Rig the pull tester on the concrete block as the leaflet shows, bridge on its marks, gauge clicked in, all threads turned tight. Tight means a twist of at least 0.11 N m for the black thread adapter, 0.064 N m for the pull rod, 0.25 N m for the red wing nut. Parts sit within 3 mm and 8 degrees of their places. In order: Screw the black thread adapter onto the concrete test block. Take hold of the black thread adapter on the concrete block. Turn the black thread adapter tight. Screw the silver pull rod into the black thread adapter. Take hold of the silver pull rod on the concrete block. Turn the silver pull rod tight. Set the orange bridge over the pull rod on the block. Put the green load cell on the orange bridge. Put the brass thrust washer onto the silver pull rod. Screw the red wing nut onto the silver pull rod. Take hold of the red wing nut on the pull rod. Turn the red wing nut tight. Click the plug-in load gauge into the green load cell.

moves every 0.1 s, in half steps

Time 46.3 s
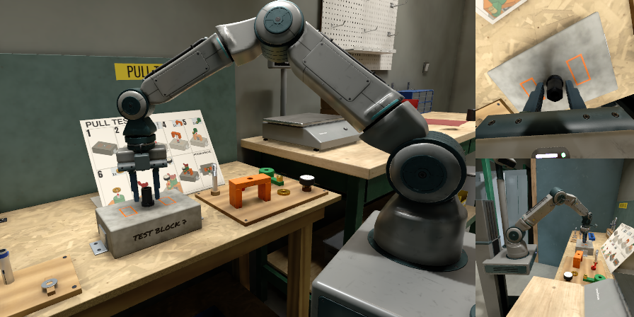C515 R442570420500600500593500536038e523476416

R500500500501382498500
R500500500501382498500
R500500500498396499500
R500500500498438499500
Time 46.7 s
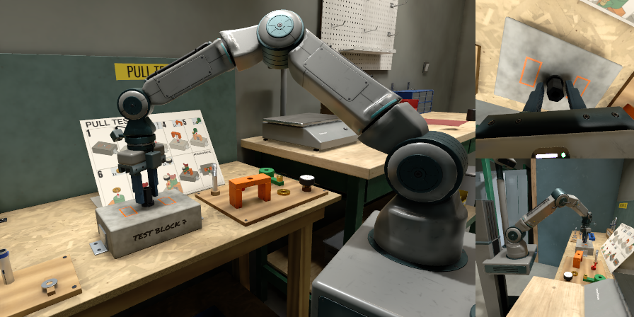C515 R442570420500600500538500592038e525479422

hold
hold
hold
R500500500500500500462
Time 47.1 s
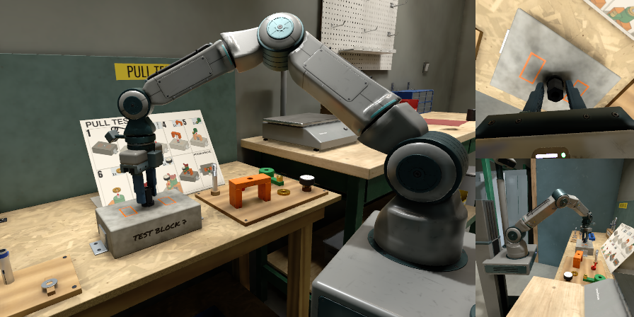C515 R442570420500600500530500596038e525479423

hold
R501500498
hold
R501500498500514500500
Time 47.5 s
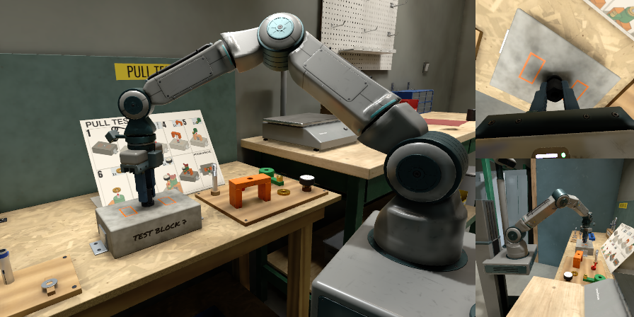C515 R442570420500600500530500595024e525479423

R501500498500556500500
R501500498502596501500
R501500498502616501500
R501500498501618503500
